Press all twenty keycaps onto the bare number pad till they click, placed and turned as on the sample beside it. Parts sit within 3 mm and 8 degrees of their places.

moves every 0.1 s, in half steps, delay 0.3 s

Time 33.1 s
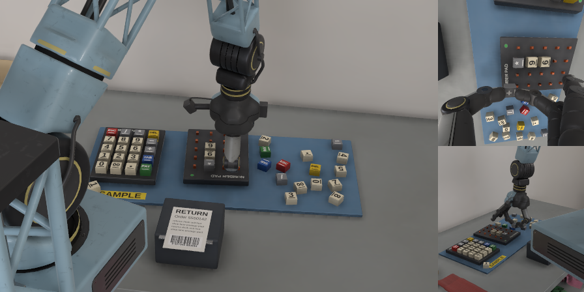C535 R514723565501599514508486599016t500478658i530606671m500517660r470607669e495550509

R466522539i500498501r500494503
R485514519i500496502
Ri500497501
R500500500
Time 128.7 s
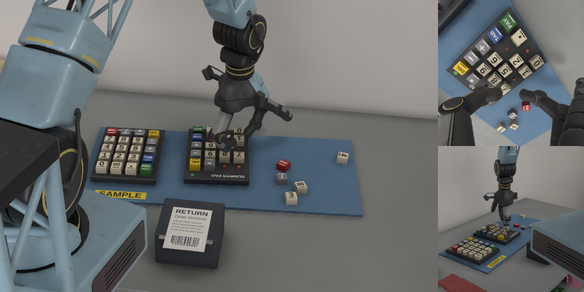C535 R527725576505600505582493557030t500472658i530624657m500526660r470625657e483559525

R542542467498538499500
R517526485498518499500
hold
hold
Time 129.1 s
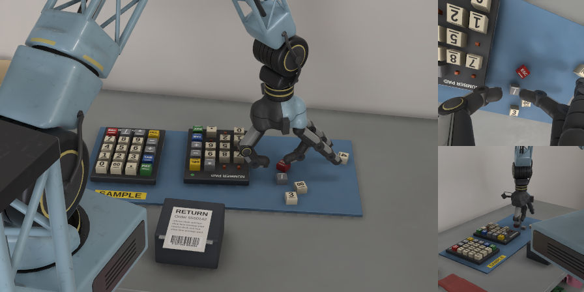C535 R542731565505600501599495513030t500472658i530624657m500526660r470625657e489564527

R500500500
hold
hold
hold
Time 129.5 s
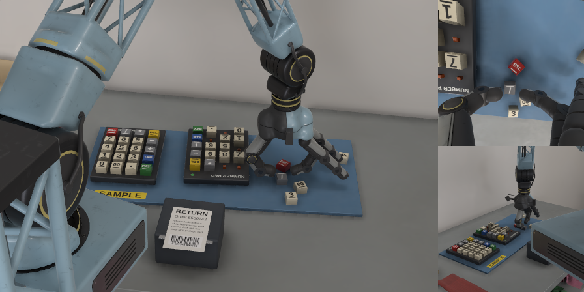C535 R544734563505600500600495505030t500472658i530624657m500526660r470625657e490567528

R500512500t500502500m500496500
R500522500t500504500m500495500
R500518500m500495500
Rt500504500m500495500
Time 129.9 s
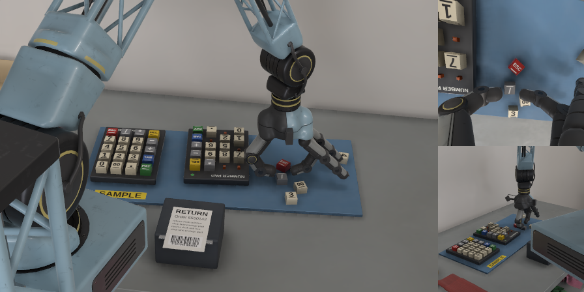C535 R544735563505600500600495505030t500472658i530624657m500526660r470625657e490567528

Rt500504500m500495500
Rm500495500
Rt500499499m500499499
Rt500502498i500498502m500495497r500498502
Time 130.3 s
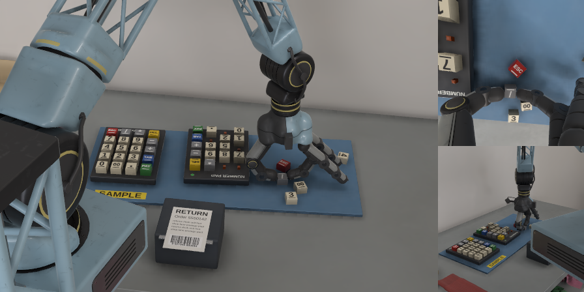C535 R544737563505600500600495506020t500476658i530624657m500519660r470625657e491569529

R500500500i500495504r500495504
R497494500m500495498
R485474503500502500500t500503499i500496503r500496503
R465454505i500494504r500494505
R432440512500506500500t500504498i500493505m500495498r500493505e427450495
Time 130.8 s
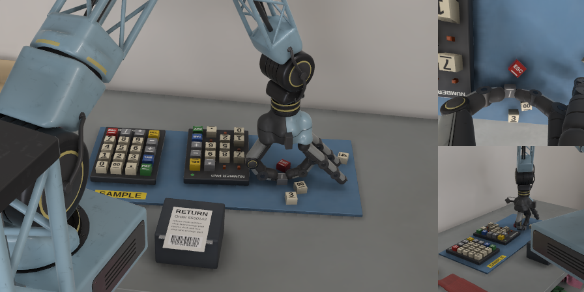C535 R544737563505600500600495506016t500477657i530620661m500516659r470620661e491569529

R405444516500508500500t500505498i500493505m500494498r500493505
R388470521500510500500i500494504m500493497r500495504
R392500519500508500500t500506498i500494504m500492497r500494504
R417514513499506502500i500494504m500490496
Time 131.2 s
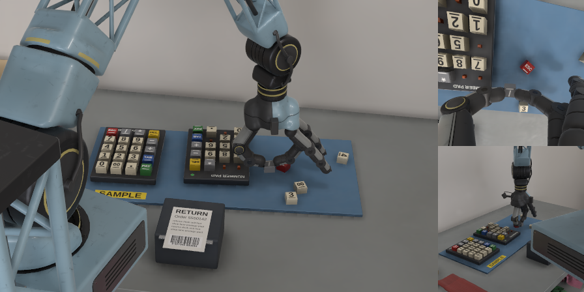C535 R534728565505600500600495502016t500477658i530614665m500516659r470614665e483562528

R448514507499504502500t500507497i500494504m500490495r500497502
R476508504t500508496i500495503m500488494r500496502
Rt500509496i500495503r500495502
Ri500495502m500487493r500495503
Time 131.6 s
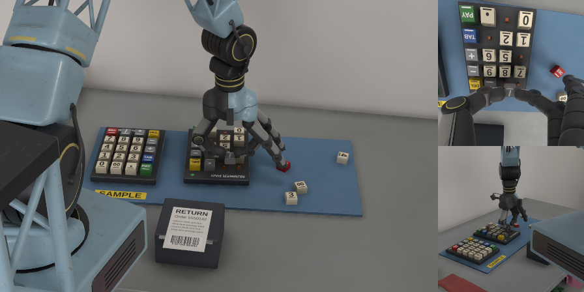C535 R515727568505600500600495497015t500478658i530607670m500516660r470607670e468558530

Rt500510495i500495503m500486493r500494503
Ri500495502r500494503
hold
Ri500496501m500485492r500496502
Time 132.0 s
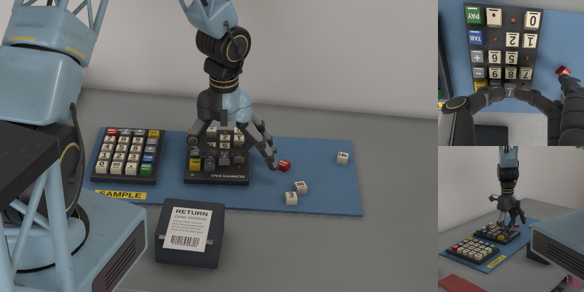C535 R513728569505600500600495496015t500478659i530600673m500516660r470603672e466558531

hold
R500502500
R500508500
R500514500
R500516500
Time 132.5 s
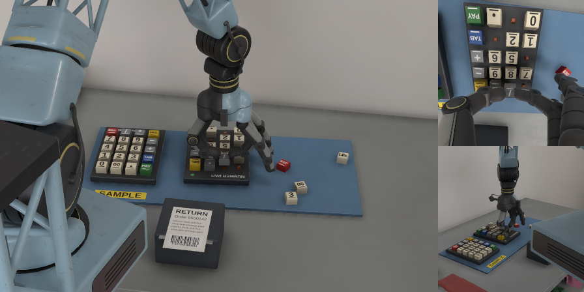C535 R513728569505600500600495496015t500478659i530595676m500516661r470596676e466558531

R500512500
R500506500
hold
hold
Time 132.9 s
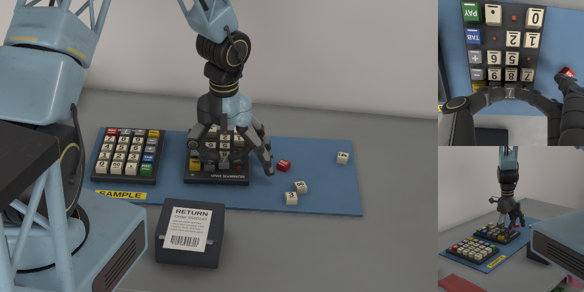C535 R513731569505600500600495496015t500478659i530595676m500516661r470595676e467560532

R502504501t500505497m500492496
Rt500500501m500499500
Rt500499500m500501500
hold
Rt500498500m500502500
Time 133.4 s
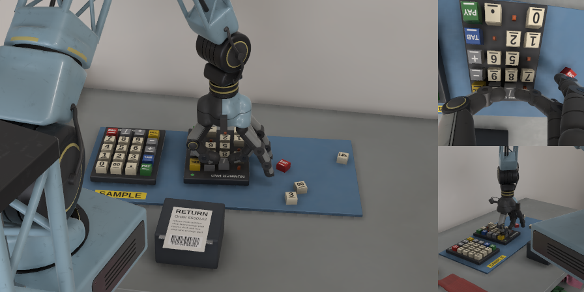C535 R513731569505600500600495497015t500478658i530595676m500516661r470595676e467560532

R500500500i500502499m500502500r500502499
R500490500t500494501i500504498m500505500r500504498
R503482500500500497500t500494501
R514484498499500494500t500497500i500511494r500512494
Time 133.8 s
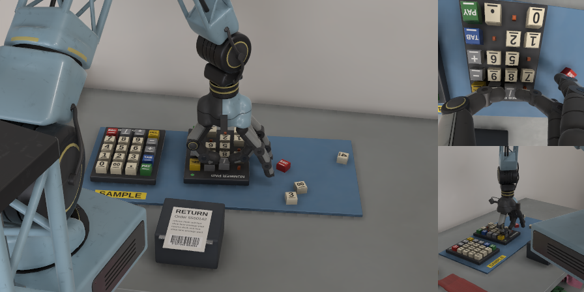C535 R513731569505600500600495497017t500478658i530595676m500518661r470595676e468560532

R522492498499500494500t500501500i500518490r500518489
R528500500499500494500r500517489
R527506499501500493500t500502500i500515490r500514490
R513518500499500494500i500510493r500510492
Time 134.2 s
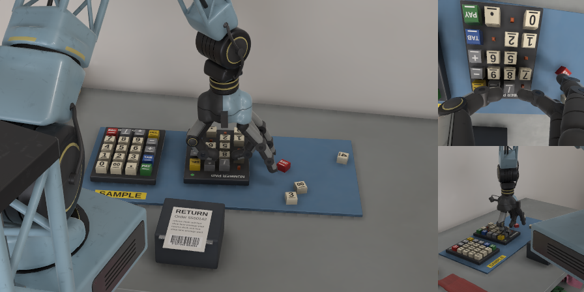C535 R514728568507600500600493496026t500473658i530603671m500522661r470604672e465559532

R500530500t500501500i500508494
R496530499i500504496r500503497
R498526499m500500499r500505496
R500524500i500502498
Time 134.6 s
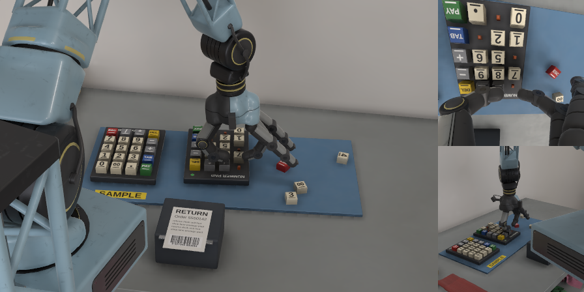C535 R519730568510599500599490496024t500475658i530620661m500522661r470622660e466561533

Rt500497505r500503497
R503522500t500496506
Rt500495507
R503518500t500491508m500503500
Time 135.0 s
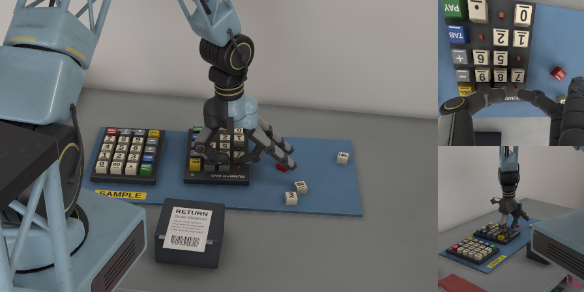C535 R517732568509600500600491497020t500478653i530620661m500522660r470624658e467562534

R501498498t500489509
R501480498t500488509m500503500
R509476495500498497500t500488507
R526478490500494500500t500494502
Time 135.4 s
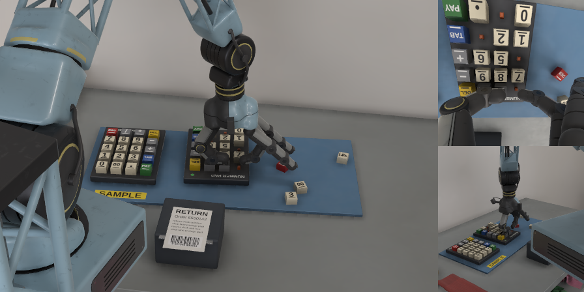C535 R518732568508600500600492497021t500478654i530623659m500523660r470625657e468562533

R556482481500488500500t500502497
R580486474500484503500t500505496
R593492467500482503500
R601500464499482504500
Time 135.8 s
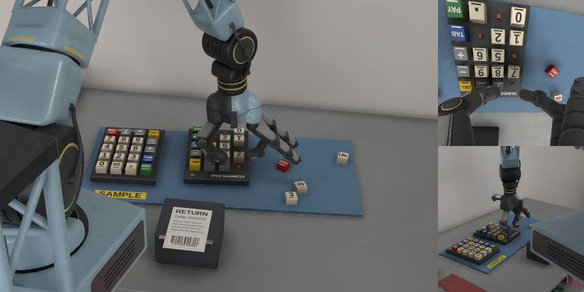C535 R522727567509600500600491500035t500467662i530623659m500526660r470625657e470559530

R596518467499480504500
R589532469500482503500
R567540477500488503500
R541538484502492501500
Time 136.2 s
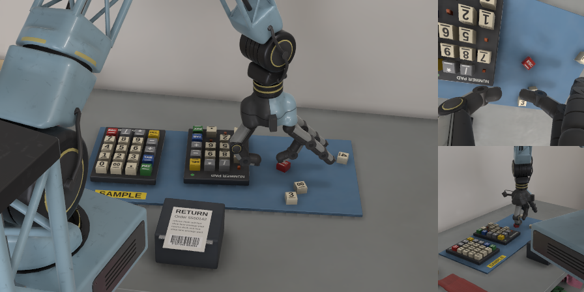C535 R541726560507600500599493513031t500471658i530623659m500526660r470625657e488560524

R518524494
hold
R500500500500500500500
hold
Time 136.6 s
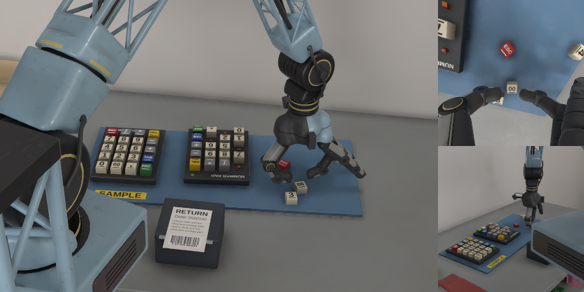C535 R553734556505600501597495522031t500472658i530623659m500526660r470625657e500566522

hold
hold
hold
R500512500t500502499i500502498m500497500
